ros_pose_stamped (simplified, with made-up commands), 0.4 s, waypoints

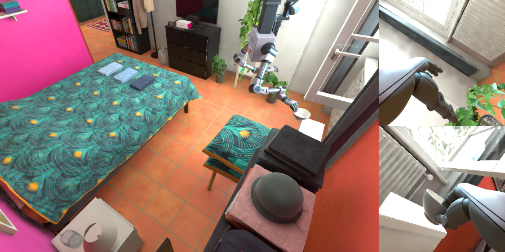R 347 -515 280, 40 -57 -72, 43 -57 70, 0, tips 15 36 124, 21 51 125, 5 50 123, -11 55 121, -33 70 109. L 332 254 233, 58 39 -71, -78 5 -62, 96, tips 15 12 123, 26 -105 124, 5 -106 125, -16 -106 122, -40 -102 103. Base. Camera -596 -1952 1531, -5 69 -73, 100 6 -1
right_pose: {position: {x: 0.3466, y: -0.5146, z: 0.2802}, orientation: {x: 0.880, y: 0.291, z: 0.109, w: 0.360}}
right_gripper: {position: 0.0000}
right_thumb: {thumb_x: 0.0148, thumb_y: 0.0363, thumb_z: 0.1240}
right_index: {index_x: 0.0208, index_y: 0.0512, index_z: 0.1254}
right_middle: {middle_x: 0.0050, middle_y: 0.0502, middle_z: 0.1233}
right_ring: {ring_x: -0.0114, ring_y: 0.0545, ring_z: 0.1210}
right_little: {little_x: -0.0330, little_y: 0.0704, little_z: 0.1091}
left_pose: {position: {x: 0.3318, y: 0.2545, z: 0.2329}, orientation: {x: -0.682, y: 0.624, z: -0.089, w: 0.371}}
left_gripper: {position: 0.0960}
left_thumb: {thumb_x: 0.0150, thumb_y: 0.0120, thumb_z: 0.1231}
left_index: {index_x: 0.0259, index_y: -0.1054, index_z: 0.1244}
left_middle: {middle_x: 0.0050, middle_y: -0.1062, middle_z: 0.1253}
left_ring: {ring_x: -0.0161, ring_y: -0.1064, ring_z: 0.1217}
left_little: {little_x: -0.0397, little_y: -0.1021, little_z: 0.1032}
base: {forward: 0.0000, left: 0.0000, turn_left: 0.000}

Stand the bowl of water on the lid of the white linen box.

right_pose: {position: {x: 0.4292, y: -0.5904, z: 0.2509}, orientation: {x: 0.883, y: 0.291, z: 0.107, w: 0.352}}
right_thumb: {thumb_x: 0.0219, thumb_y: 0.0807, thumb_z: 0.0979}
right_index: {index_x: 0.0188, index_y: 0.0249, index_z: 0.1116}
right_middle: {middle_x: 0.0050, middle_y: 0.0417, middle_z: 0.1185}
right_ring: {ring_x: -0.0115, ring_y: 0.0489, ring_z: 0.1190}
right_little: {little_x: -0.0331, little_y: 0.0681, little_z: 0.1090}
left_pose: {position: {x: 0.3321, y: 0.2542, z: 0.2329}, orientation: {x: -0.682, y: 0.624, z: -0.089, w: 0.371}}
base: {forward: -0.0003, left: 0.0001, turn_left: 0.000}
